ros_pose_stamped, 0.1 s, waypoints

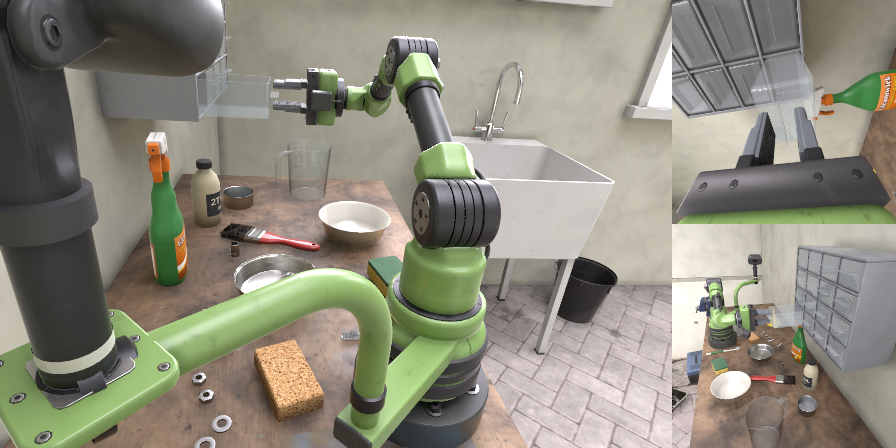R 428 -144 324, 71 71 0, 0 0 -100, 26. Camera -161 422 466, 55 -71 -44, -77 -63 7
pose: {position: {x: 0.4277, y: -0.1443, z: 0.3242}, orientation: {x: -0.654, y: 0.270, z: -0.270, w: 0.653}}
gripper: {position: 0.0264}

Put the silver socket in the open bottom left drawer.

pose: {position: {x: 0.4249, y: -0.1470, z: 0.3243}, orientation: {x: -0.653, y: 0.272, z: -0.270, w: 0.653}}
